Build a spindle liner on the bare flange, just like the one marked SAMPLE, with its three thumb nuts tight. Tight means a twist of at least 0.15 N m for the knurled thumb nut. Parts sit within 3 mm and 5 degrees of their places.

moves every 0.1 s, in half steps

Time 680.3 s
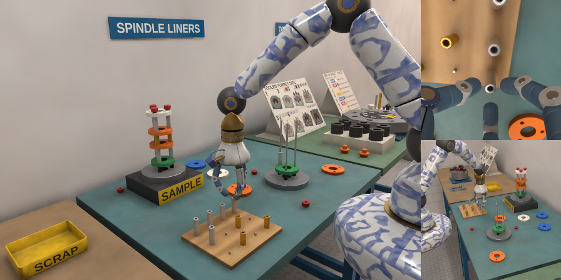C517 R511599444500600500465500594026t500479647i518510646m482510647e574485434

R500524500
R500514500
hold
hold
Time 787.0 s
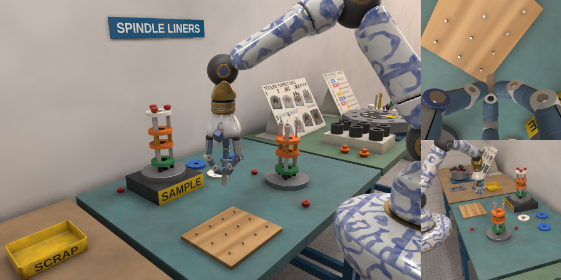C517 R507577440499600500421499561010t500488646i511506646m488506646e583482436

R573452573499470498500
R574452575501470497500
R574454575501470497500
R573454573499470498500
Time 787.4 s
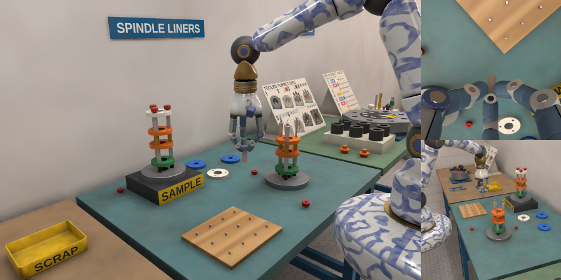C517 R522567455499600500410499543010t500488646i511506646m488506646e596476434

R573452573499470498500
R574452575500470500500
R573452573502470499500e539490491
R574454575501470497500
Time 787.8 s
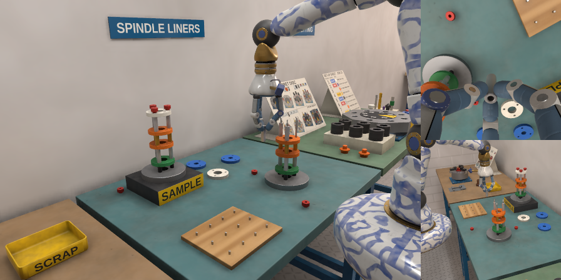C517 R537557470499600500403499522010t500488646i511506646m488506646e606473430

R573454573499472498500t500504498i496497498m506498498
R573454573499472498500
R573454573502470499500
R573456573502470499500
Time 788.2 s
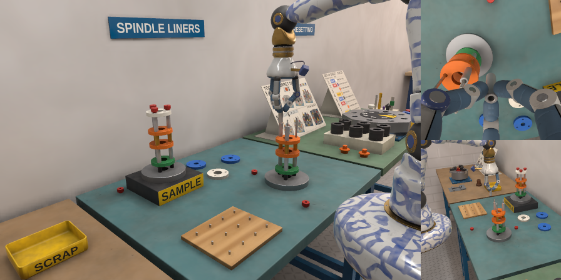C517 R552547486499600500400499501010t500488646i511506646m488507646e611473430

R568462569502472499500
R561470561501476497500
R547482549501480497500
R535494535500486500500
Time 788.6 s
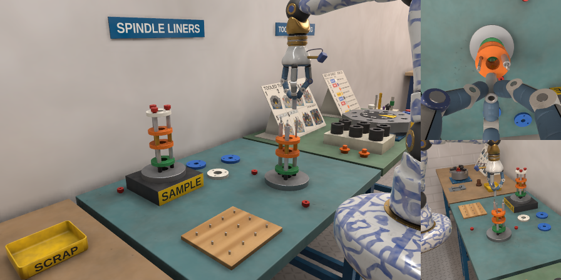C517 R565541499499600500401499483010t500488646i511506646m488507647e615474434

R520508518500492500500
R507516508
R501514502i495498498m505496497
R500506500
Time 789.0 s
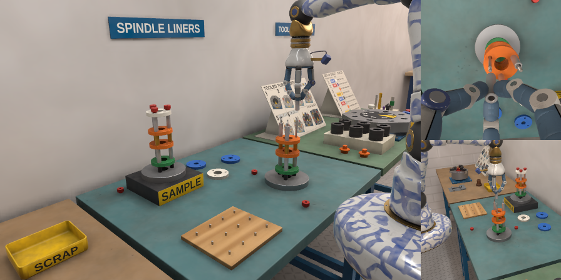C517 R568543501499600500402499479010t500488646i511506647m488507646e616475436

hold
hold
R500506500502500503500
R503514501506500506500
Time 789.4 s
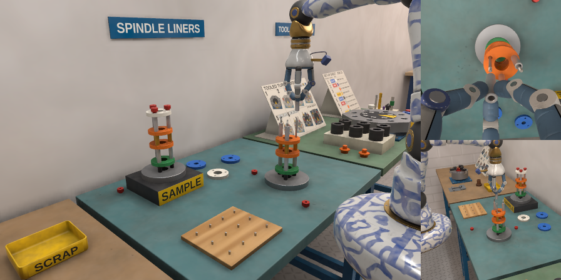C517 R567544501499600500402499480010t500488646i511506647m488507646e616475436

R503518501
R500520500501500502500
R500520500
R500516500
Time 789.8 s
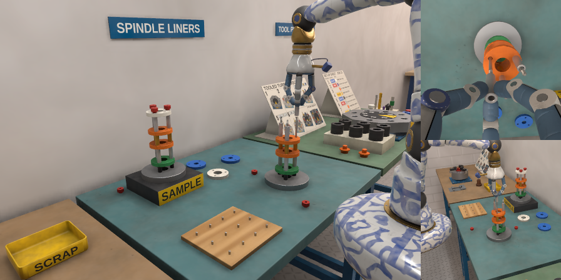C517 R568548501497600502402497479010t500488646i511506647m488507646e617474435

R500512500e507504505
R500514500
R500524500
R499534498
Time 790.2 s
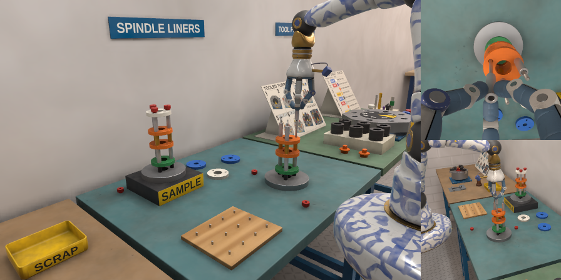C517 R568552501497600502402497480010t500488646i511506647m488507646e618475436

R500546500
R500552500
R500548500
R500536500
